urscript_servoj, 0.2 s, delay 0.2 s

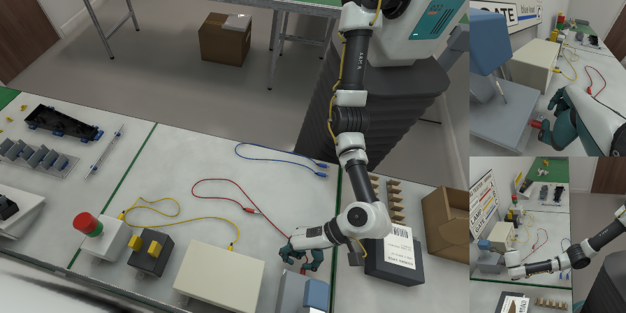R joints 34 4 56 -40 -81 123, 582 -391 860, 44 -14 -89, -37 -93 -3, 11, tips 18 29 107, 18 65 108, 7 44 73, -10 41 65, -21 39 59. Torso joints 390. Base. Camera 704 -566 1587, -55 3 -83, 6 100 0
servoj([0.5956, 0.0627, 0.9812, -0.6917, -1.4139, 2.1552])
rq_move(227)
set_thumb([0.018, 0.029, 0.107])
set_index([0.018, 0.065, 0.108])
set_middle([0.007, 0.044, 0.073])
set_ring([-0.010, 0.041, 0.065])
set_little([-0.021, 0.039, 0.059])
set_torso([0.390])
set_base([0.000, 0.000, 0.0000])

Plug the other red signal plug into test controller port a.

servoj([0.2870, 0.3372, 1.4644, -0.2162, -1.2252, 1.7917])
rq_move(230)
set_thumb([0.018, 0.030, 0.106])
set_middle([0.007, 0.044, 0.074])
set_ring([-0.010, 0.041, 0.066])
set_base([0.000, 0.000, -0.0002])
